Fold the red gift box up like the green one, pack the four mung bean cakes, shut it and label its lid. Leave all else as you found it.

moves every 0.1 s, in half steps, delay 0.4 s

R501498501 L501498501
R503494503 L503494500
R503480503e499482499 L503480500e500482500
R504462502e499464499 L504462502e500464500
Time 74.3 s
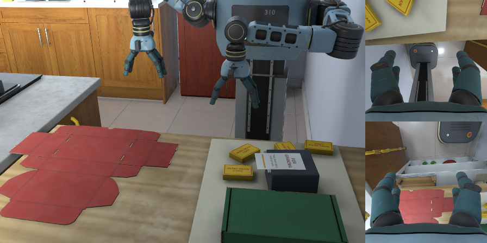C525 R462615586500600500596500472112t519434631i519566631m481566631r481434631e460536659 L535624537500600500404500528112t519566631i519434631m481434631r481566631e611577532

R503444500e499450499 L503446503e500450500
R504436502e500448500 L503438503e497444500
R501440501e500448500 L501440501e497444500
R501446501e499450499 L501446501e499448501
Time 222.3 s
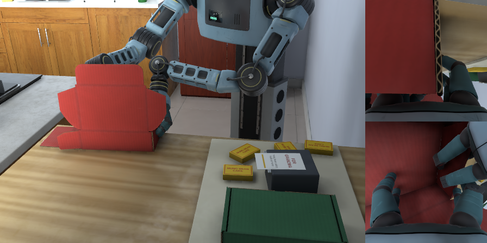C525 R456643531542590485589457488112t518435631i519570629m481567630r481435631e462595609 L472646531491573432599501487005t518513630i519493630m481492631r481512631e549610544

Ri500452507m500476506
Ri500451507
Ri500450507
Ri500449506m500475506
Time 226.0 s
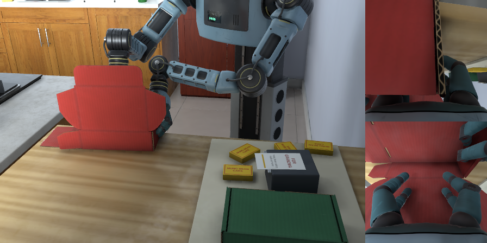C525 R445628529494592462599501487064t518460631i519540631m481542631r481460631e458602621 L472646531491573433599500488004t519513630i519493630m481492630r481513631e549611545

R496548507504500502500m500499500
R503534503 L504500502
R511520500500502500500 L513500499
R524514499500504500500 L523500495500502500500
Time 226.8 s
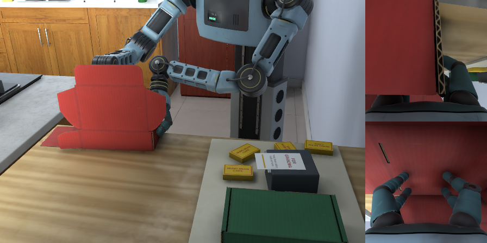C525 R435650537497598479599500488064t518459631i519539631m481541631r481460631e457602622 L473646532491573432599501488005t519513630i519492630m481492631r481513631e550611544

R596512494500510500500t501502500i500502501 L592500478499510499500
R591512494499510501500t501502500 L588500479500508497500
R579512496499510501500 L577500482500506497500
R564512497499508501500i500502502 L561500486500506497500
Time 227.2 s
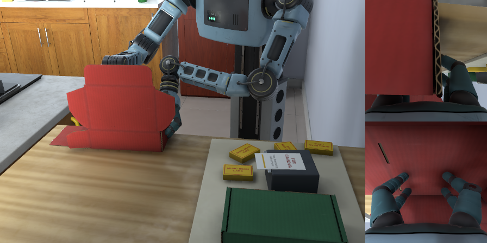C525 R444650536496598479599500484064t518459631i519539630m481541631r481460631e460604622 L481646530488573433599501484004t519513630i519492631m481492631r481512631e559614540

R547512500500506500500i500502502 L543500490
R530510499 L527500494m500514493
R517494500 L514500497
R501474504 L507500499500500500500
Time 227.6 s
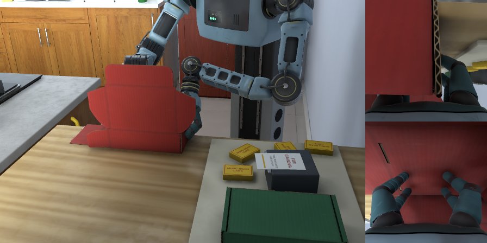C525 R459650535495598480598500478064t519460631i519540630m481541631r481460631e465608622 L497646526484573434598501478004t519513630i519492631m481492631r481512631e575615533

R460464516i500502501
R417464529499500499500t500499500i500500499
R387470541498500483500i500499499e457484530
R375474545497500465500e454478524
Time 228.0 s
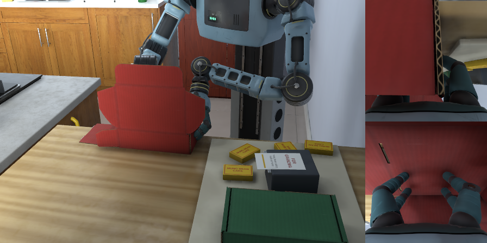C525 R465650534495598480597500476063t519460631i519540632m481541631r481460631e468609621 L502646525483573434597501476004t519513630i519492631m481492631r481512631e581614531

R370476547495500449500i500499499
R379478544494498445500
R417482529494498459500
R461488515
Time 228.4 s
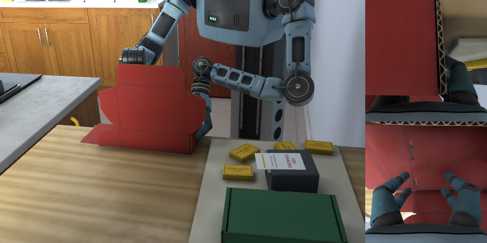C525 R454644538498598480597497476065t519460631i519541632m481541631r481460631e462607624 L503646524483573434597501476004t519513630i519493630m481492631r481512631e582614531

hold
hold
hold
hold
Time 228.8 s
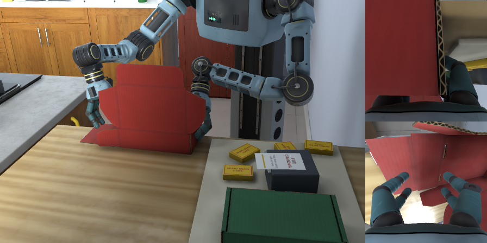C525 R433641546528593477592467478064t519460631i519540631m481540631r481460631e454601625 L503646525483573434597501476004t519513630i519493630m481492631r481512631e582614531

R503500503 Lt499493497i501516491m501514493
R504500504500502500500 B501499502
R506500506 L504500502500502500500 B502497503
R505500509500502500500 L506500503 B503496504
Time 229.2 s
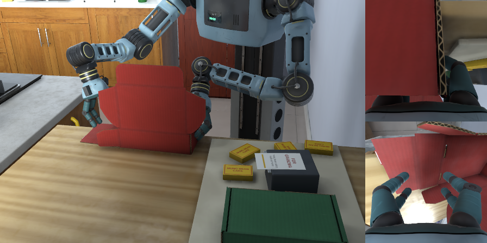C525 R432640546530592476591465478064t519460631i519540631m481540631r481460631e453600625 L503646525483573434597501476004t519513630i519493630m481492631r481512631e582614531

R505500511500502500500 L506498506500504500500e503494492 B503496505
R508500511 L507498504 B504495506
R512498513500504500500 L508500503500504500500 B505494507
R514498514500504500500 L508500503 B505493508
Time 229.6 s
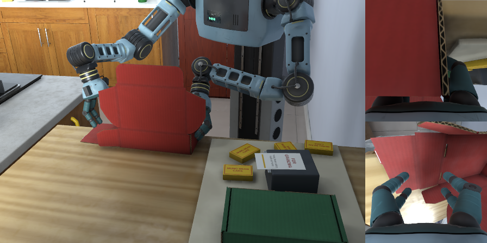C525 R432640546530592476591465478064t519460631i519540631m481540631r481460631e453600625 L503647524483573434597501476004t518514630i519493630m481492631r481512631e582614531

R514500517500504500500 L508500506499504499500 B506492509
R514498517500504500500 L511498506499506499500 B506491510
R514500520500506500500 L511500506500506500500 B507490511
R517498520500506500500 L513500507500506500500 B508490511
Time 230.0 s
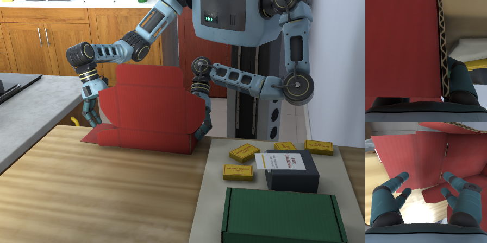C525 R432640546530592476591465478064t519460631i519540631m481540631r481460631e450602626 L503646524483573434597501476004t518514630i519493630m481492631r481512631e582613531

R518500522500506500500 L514500509501506499500 B508489512
R518500522499506499500 L514500506501506499500 B508489513
R521500525499506499500 L515498507500506500500 B509488513
R522498526500506500500 L515498507500506500500 B509488514
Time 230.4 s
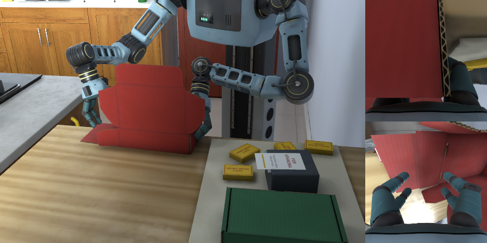C525 R432640546530593476591465478064t519460631i519540631m481540631r481460631e446605627 L503646524483573433597501476004t518514630i519493630m481492631r481512631e582613532

R521498525500506500500 L515500507500508500500 B509487515
R522500526500506500500 L515500507500508500500 B510487515
R521500527501508499500 L517500509500508500500 B510487514
R521500527501508499500 L515500507500506500500 B510487515
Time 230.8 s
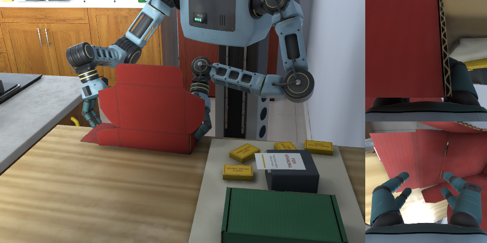C525 R432640546530592476591465478064t519460631i519540631m481540631r481460631e441608629 L502646525483573434597501476004t518514630i519493630m481492631r481512631e583612533

R521498527500508500500 L517500509500506500500i500515493r500483493 B510487515
R523500527500506500500 L517498509500508500500 B510487515
R523500527500506500500 L517498509500508500500 B510487515
R522500526501506499500 L517500506500508500500 B510486515
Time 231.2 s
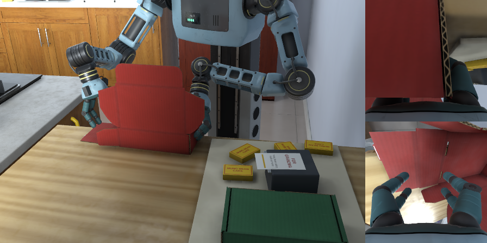C525 R431640546530592476591465478064t519460631i519540631m481540631r481460631e435611630 L502647524483573434597501476004t518514630i519493630m481492631r481512631e583611535

R521498527501508499500 L515500507500506500500 B510487515
R519500526500508500500 L515500507499506499500 B509487515
R521498525500506500500 L514500509500506500500 B509488514
R521500525500506500500e515512522 L515500507500508500500 B509488513
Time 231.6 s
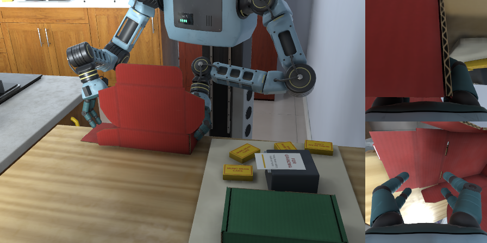C525 R432640546530592476591465478064t519460631i519540631m481540631r481460631e429613630 L502646524483573434597501476004t518514630i519493630m481492631r481513631e584609537

R521500525500506500500 L515500507501508499500 B509489513
R519500523500506500500 L514498506501506499500 B508489513
R518498522500506500500 L513500507500506500500 B507490512
R517498520500506500500 L513500507 B507490510
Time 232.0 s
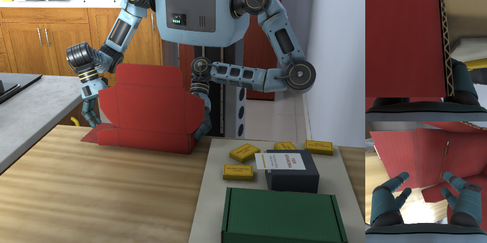C525 R431640546530592476591465478064t519460631i519540631m481540631r481460631e423615630 L502647524483573433597501476004t518514630i519493630m481492631r481513631e585607539

R515498519 L513500507500504500500 B507491510
R514500517501504499500 L511500506500504500500 B506492509
R511500514501504499500 L510500504500504500500 B505493508
R511500514500504500500 L508498506500504500500 B505493507
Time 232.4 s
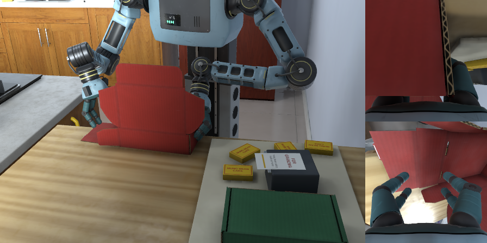C525 R432640546530592476591465478064t519460631i519540631m481540631r481460631e419617630 L502647524483573434597501476004t518514630i519493630m481492631r481513631e586605541

R510498513 L507498504500504500500 B504494507
R508498511500502500500 L506500503 B503496505
R507500510 L506500503 B503497504
R507500507500502500500 L506500503500502500500 B502497503
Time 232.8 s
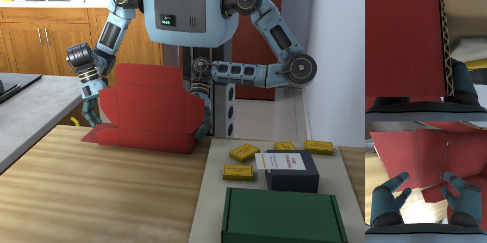C525 R432640546530592476591465477064t519460631i519540631m481540631r481460631e416618630 L502647524483573434597501476004t518514630i519493630m481492631r481512631e586603543

hold
R503498503
R503498503
hold
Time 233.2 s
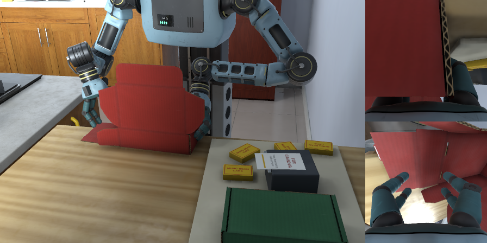C525 R432640546530592476591465478064t519460631i519540631m481540631r481460631e414618630 L502647524483573434597501476004t518514630i519493630m481492631r481512631e586602544

hold
hold
hold
R501500501
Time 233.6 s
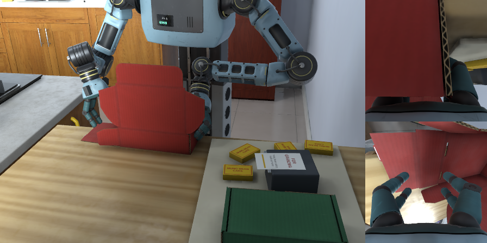C525 R432640546530592476591465477064t519460631i519540631m481540631r481460631e413618630 L502647525483573434597501476004t518514630i519493630m481492631r481513631e586602544

Re501488504 Le500490503
Re503480509 L501502501e498482504
R500500503e505470511 Le500474506
Re507466513 Le497470506
Re507462513 Le496466507
Re507458513 Le496464507
Re508456511 Le494462508
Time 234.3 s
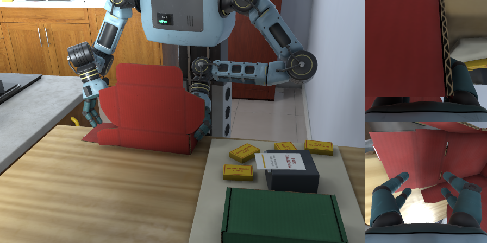C525 R432640546530592476591465477064t519460631i519540631m481540631r481460631e414617631 L502647524483573434597501476004t518514630i519493630m481492631r481512631e586601545

Re508454511 Le494462508
R501500501e507454510 Le494462508
Re508454509 Le491462508
Re508454509 L500500503e491462508
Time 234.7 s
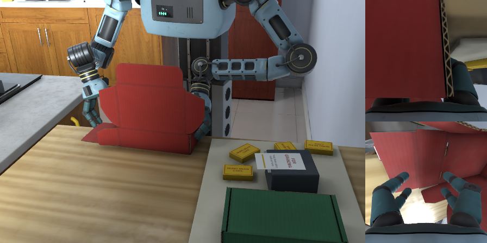C525 R432640546530592476591465478064t519460631i519540631m481540631r481460631e415610633 L503647524483573434597501476004t518514630i519494630m481492631r481512631e586595546

Re508458506 Le491464508
R501498501e507464504 Le493470507
Re506470503 Le493476504
R500496503e504478502 Le494480503
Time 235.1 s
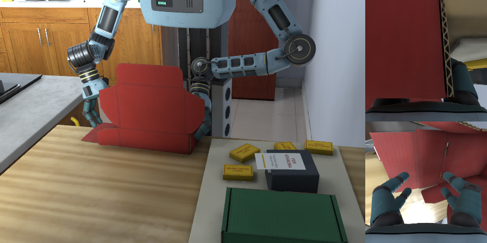C525 R432640546530592476591465478064t519460631i519540631m481540631r481460631e416602635 L503647524483573434597501476004t518514630i519494630m481492631r481513631e585588547

Re501484501 L501498501
hold
hold
hold
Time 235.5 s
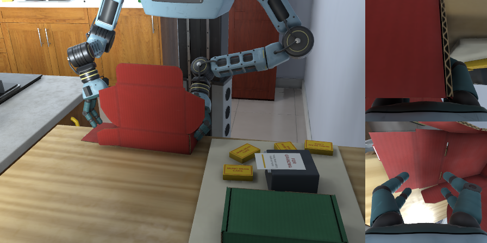C525 R432640546530592476591465478064t519460631i519540631m481540631r481460631e417595636 L502647525483573434597501476004t518514630i519494630m481492631r481512631e583582549

R508478500494504500500t499505500i500495500m500495500r500504500
R516460499487508498500t499512500i500488500m500488500r500512500
R523446498484510498500t500512500i500488500m500488500
R523444498482510498500t500512500i500488500m500488500r500512500
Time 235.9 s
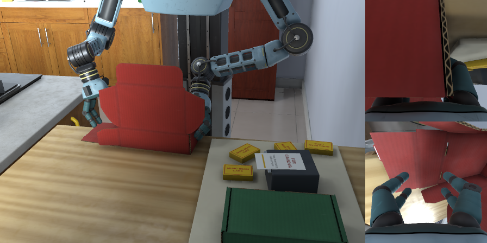C525 R432640546530592476591465478064t519460631i519540631m481540631r481460631e418593636 L503647525483573434597501476004t518514630i519494630m481492631r481513631e583581549

R523444498482510498500t500512500i500488500m500488500r500513500
R520446495483510497500t500512500i500488500m500488500r500513500
R514454486483510497500t500507500i500489500m500488500r500512500
R508462476483510497500t500504499i500495499m500494499r500506498
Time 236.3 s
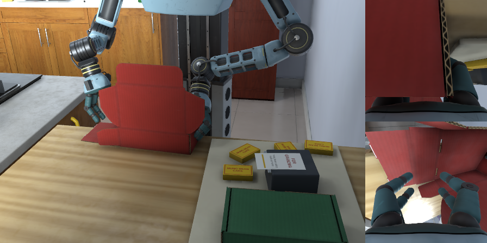C525 R434635546529591470590463476046t518469631i519532631m481532631r481468631e418593638 L503647525483573434597501476004t518514630i519494630m481492631r481513631e583581549

R498474466484510498500t500503500i500496500m500496500r500504500e514506489
R491482456486508500500t500504499i500496499m500496499r500505498e513506479
R487492454t500507498i500491497m500490497r500510497
R485498456494502500500t500501500i500498500m500497500r500502500
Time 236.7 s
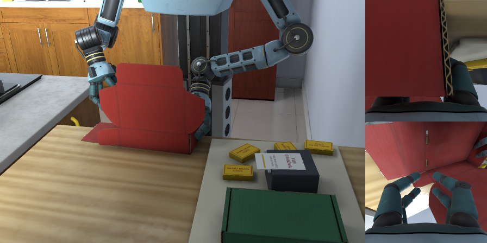C525 R437625544528587459588459475020t518482631i519519631m481519631r481481632e420593642 L503647525483573434597501476004t518514630i519493630m481492631r481513631e583581549

R485502456t500503499i500494498m500494498r500506498
R487502460t500497502i500503502m500505502r500495502
R491500473t500498501 Lt501492498i499515492m499513493r499482492
Rm500506502
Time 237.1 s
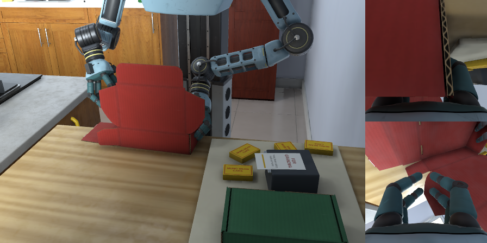C525 R436622537526583450586457474011t518487630i519514630m481513630r481488630e422594638 L503646525483573434597501476004t518514630i519494630m481492631r481513631e583581549

R501498504m500505502
R507496519m500505501
R512496536
R512500550501500499500m500501500
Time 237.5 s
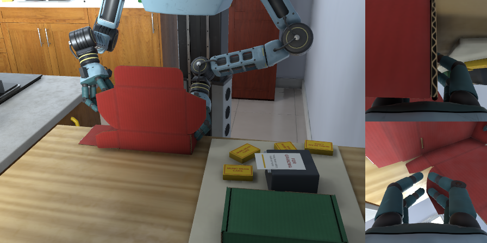C525 R434622530527582450586456474008t518487630i519511630m481511630r481489630e421594632 L503646524483573434597501476004t518513630i519493631m481492631r481513631e583581549

R494516558507496493500m500498499 Li499517491m499514494r499482492
R473536562512492489500e486492541
R455552560516488485500e480490531
R451558555517486483500e478488521
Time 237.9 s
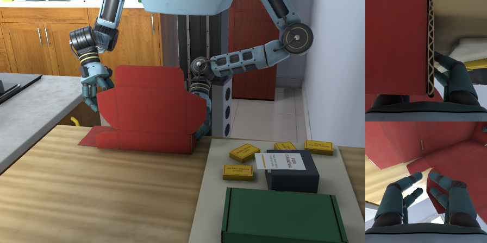C525 R434622532526582449586456474012t518486631i519514631m481517632r481486631e421594634 L503646524483573434597501476004t519513630i519492631m481492630r481513631e583581549

R462542539513490488500m500499500
R483520519507496493500
R496504507
L501500501
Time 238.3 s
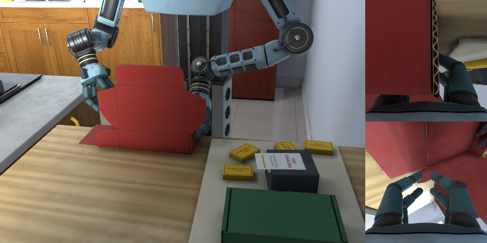C525 R431627542533583455585453475012t518486631i519514631m481516631r481486631e419593642 L503646525483573434597501476004t519513630i519492631m481492631r481512631e583581549

hold
R499504501 Lt500495498i499513494m499511495r499487494
R485528495501498499500 L501498501t500498499i500504498m500504498r500495498
R469554485503496497500 L501494501t500501500i500499500m500499500r500501500
